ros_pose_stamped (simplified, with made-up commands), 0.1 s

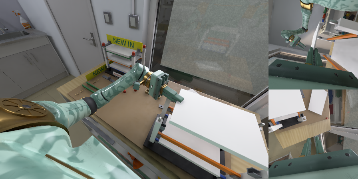R 446 -271 353, 42 0 -91, 91 2 42, 16. L 391 41 290, -27 -96 0, -1 1 -100, 3. Base. Head 34 45. Camera 122 46 560, 58 40 -71, 57 -82 0
right_pose: {position: {x: 0.4460, y: -0.2715, z: 0.3529}, orientation: {x: 0.683, y: 0.698, z: 0.151, w: 0.153}}
right_gripper: {position: 0.0156}
left_pose: {position: {x: 0.3907, y: 0.0413, z: 0.2896}, orientation: {x: -0.094, y: -0.702, z: 0.699, w: 0.100}}
left_gripper: {position: 0.0034}
base: {forward: 0.0000, left: 0.0000, turn_left: 0.000}
head: {pan: 0.601, tilt: 0.785}

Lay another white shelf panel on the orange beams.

right_pose: {position: {x: 0.4461, y: -0.2716, z: 0.3528}, orientation: {x: 0.683, y: 0.698, z: 0.152, w: 0.153}}
left_pose: {position: {x: 0.3904, y: 0.0407, z: 0.2719}, orientation: {x: -0.098, y: -0.693, z: 0.707, w: 0.096}}
left_gripper: {position: 0.0000}
